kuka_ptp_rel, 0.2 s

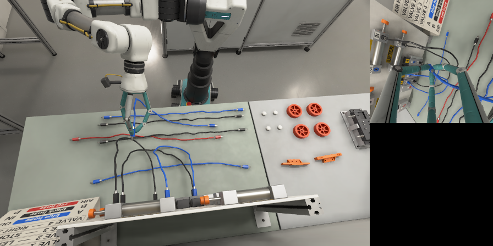R joints 119 70 -89 121 -105 83 56, 572 -277 247, 66 -5 -75, -75 7 -66, 8, tips 0 -12 197, 8 6 198, -7 6 198. Torso joints 291. Base. Camera 797 -125 904, -38 3 -93, -6 100 6

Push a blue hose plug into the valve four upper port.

PTP_REL {A1 -5.12, A2 -1.22, A3 -1.85, A4 0.64, A5 -9.62, A6 -8.49, A7 2.27}
GRIP(58.7)
